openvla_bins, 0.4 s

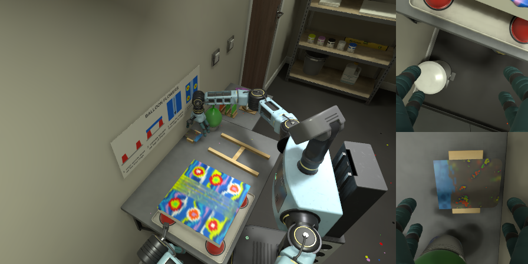R 0 -20 1477, -1 71 70, -82 -41 40, 110, tips 19 -63 131, 19 63 131, -19 62 131, -19 -62 131. L -114 437 894, 6 47 88, 98 14 -14, 100, tips 19 58 131, 19 -58 131, -19 -58 131, -19 58 131. Base. Camera 1095, -1 -70 -71

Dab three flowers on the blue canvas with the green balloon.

144 92 96 127 173 186 255 128 128 128 128 128 128 128 128 128 128 128 128 128 128 128 128 128 128 228 128 128 128 128 128 128 128 128 128 128 128 128 128 128 128
